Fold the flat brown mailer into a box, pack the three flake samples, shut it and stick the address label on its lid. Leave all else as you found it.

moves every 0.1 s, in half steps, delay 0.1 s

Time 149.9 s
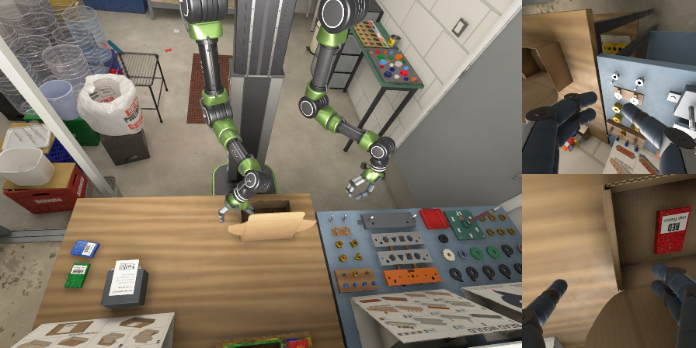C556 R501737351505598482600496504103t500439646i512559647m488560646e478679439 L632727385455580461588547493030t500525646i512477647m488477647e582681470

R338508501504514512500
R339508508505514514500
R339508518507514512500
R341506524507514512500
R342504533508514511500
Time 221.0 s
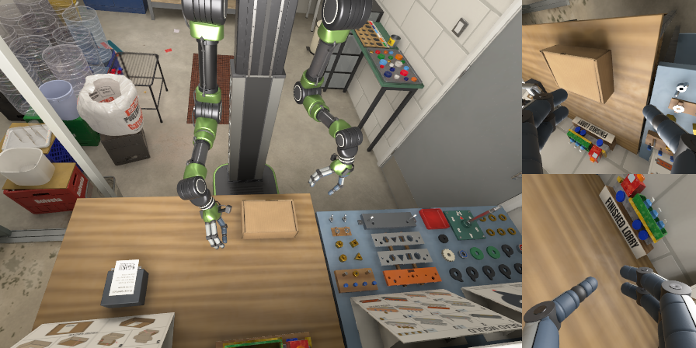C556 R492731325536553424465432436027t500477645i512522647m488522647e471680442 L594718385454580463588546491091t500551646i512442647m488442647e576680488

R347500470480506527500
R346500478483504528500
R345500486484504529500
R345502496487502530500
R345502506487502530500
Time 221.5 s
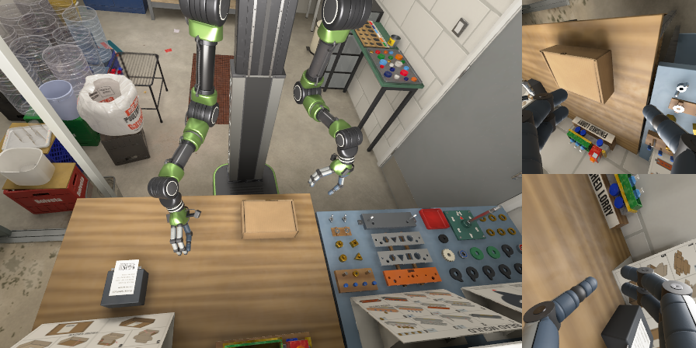C556 R457732318524548415478418448028t500477645i512522647m488522647e465679438 L594718385454580463588546491091t500551646i512442647m488442647e576680488

R345502514490502530500
R347504522493502530500
R347504530496502531500
R355512534494502529500
R384546519487502522500
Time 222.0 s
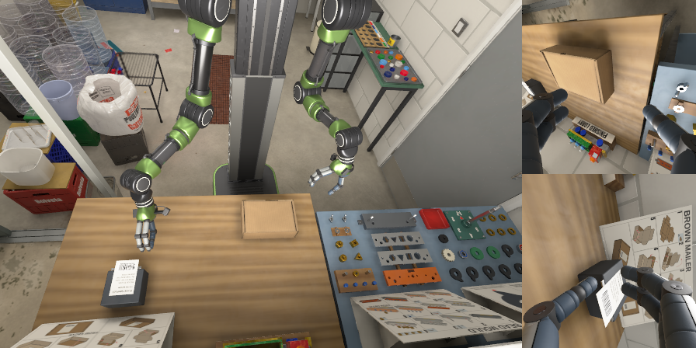C556 R425732321514546412496412453028t500477645i512522647m488522647e459678436 L593718385454580463588546491091t500551646i512442647m488442647e576680488

R423580500479502516500
R458572494482502509500
R482544496
hold
hold
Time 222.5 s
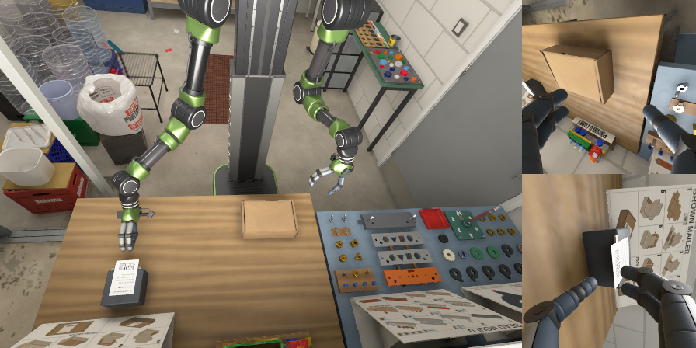C556 R411743322510538408504407462028t500477645i512522647m488522647e454676432 L593718385454580463588546491091t500551646i512442647m488442647e576680488

hold
hold
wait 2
R503498500
hold
hold
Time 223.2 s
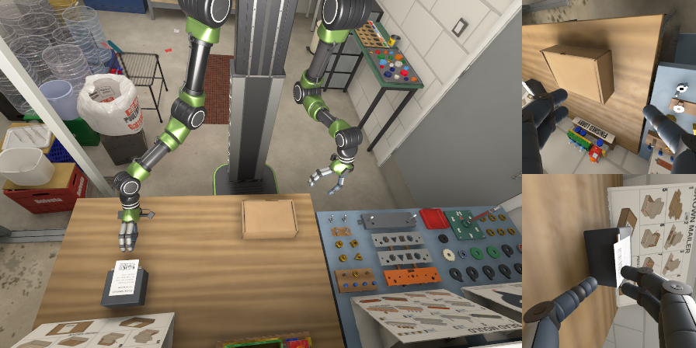C556 R411744321509538408504407462028t500477645i512522647m488522647e454676432 L593718385454580463588546491091t500551646i512442647m488442647e576680488

hold
R506500485
R510502470
R512504456
R511504452499498498500
R509502448
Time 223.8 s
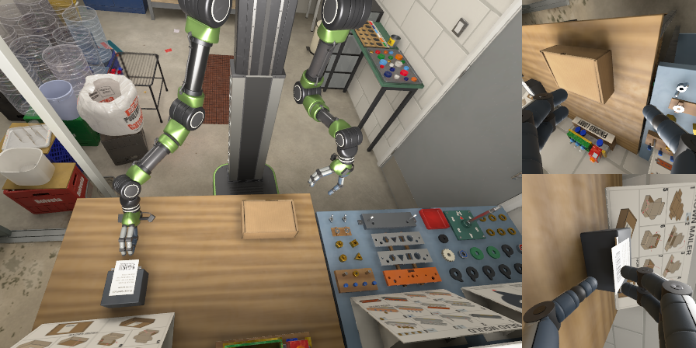C556 R413745316509538408504407463028t500477645i512522647m488522647e452674427 L593718385454580463588546491091t500551646i512442647m488442647e576680488

R507500452
R505498466
hold
hold
hold
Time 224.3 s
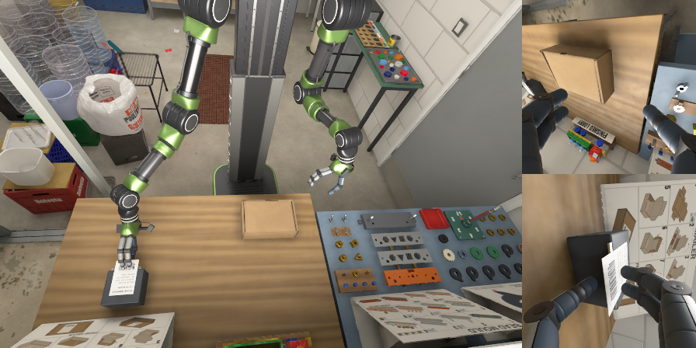C556 R414745309510537408503407463028t500477645i512522647m488522647e450671421 L593718385454580463588546491091t500551646i512442647m488442647e576680488

R501496502
hold
Rt500515500i500487500m500487500
hold
Ri500486499m500486499
Rt500506499i500491498
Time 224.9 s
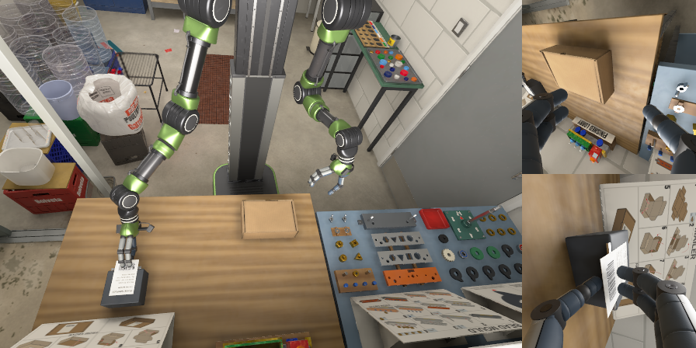C556 R414745308510537408504407463007t500489646i512513647m488512647e450671420 L593718385454580463588546491091t500551646i512442647m488442647e576680488

Ri500495499
Ri500497499m500496499
Ri500495499m500494498
Rt500503499i500494498m500493497
Rt500504499i500493498m500492497
